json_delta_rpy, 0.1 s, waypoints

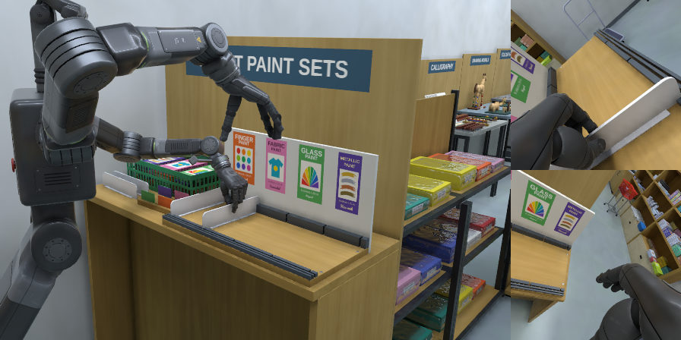R 381 -327 405, 0 0 -100, 100 0 0, 96, tips 15 -12 123, 21 106 124, 4 106 125, -13 107 122, -28 104 102. L 521 119 62, 3 -6 -100, -35 93 -7, 0, tips 16 -43 123, 16 -55 125, 6 -45 64, -10 -42 57, -22 -42 51. Base. Camera -48 -1308 613, 40 88 -26, 91 -41 2

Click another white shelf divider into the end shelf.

{"right": {"position": {"x": -0.5, "y": 0.7, "z": 0.3}, "rotation": {"roll": -0.1, "pitch": 0.1, "yaw": 0.0}}, "left": {"position": {"x": -1.3, "y": 0.0, "z": -14.9}, "rotation": {"roll": -0.2, "pitch": 0.9, "yaw": -0.1}, "thumb": {"thumb_x": 8.0, "thumb_y": -46.0, "thumb_z": -35.0}, "index": {"index_x": 13.0, "index_y": 50.0, "index_z": -44.0}, "middle": {"middle_x": 0.0, "middle_y": 0.1, "middle_z": -1.3}, "ring": {"ring_x": -1.0, "ring_y": -1.1, "ring_z": -1.2}, "little": {"little_x": 0.8, "little_y": 0.2, "little_z": -0.5}}, "base": {"forward": 0.1, "left": -0.2, "turn_left": 0.0}}
